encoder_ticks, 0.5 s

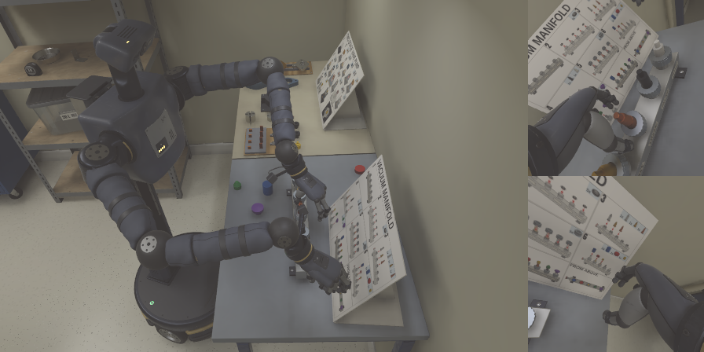R joints 77 34 -68 63 58 -64 26, 740 -262 152, 0 0 -100, 100 3 0, 58, tips 15 11 124, 24 83 125, 6 84 125, -10 40 66, -21 39 60. L joints 99 19 -119 89 61 -44 70, 619 20 84, 0 -2 -100, -95 31 -1, 75, tips 19 1 124, 24 -89 126, 6 -89 125, -10 -40 66, -21 -39 60. Torso joints 712. Base. Camera 832 -791 1062, -30 65 -69, 93 35 -7
2928,2439,1278,2765,2709,1316,2345,58,15,11,124,24,83,125,6,84,125,-10,40,66,-21,39,60,3179,2269,699,3059,2747,1548,2849,75,19,1,124,24,-89,126,6,-89,125,-10,-40,66,-21,-39,60,712,0,0,2048

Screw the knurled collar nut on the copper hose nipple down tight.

2927,2439,1279,2765,2710,1316,2345,58,15,11,124,24,84,125,6,84,125,-10,40,65,-21,39,60,3184,2254,711,3115,2710,1497,2917,70,15,-4,124,23,-89,126,6,-89,125,-10,-40,66,-21,-39,60,712,0,0,2048
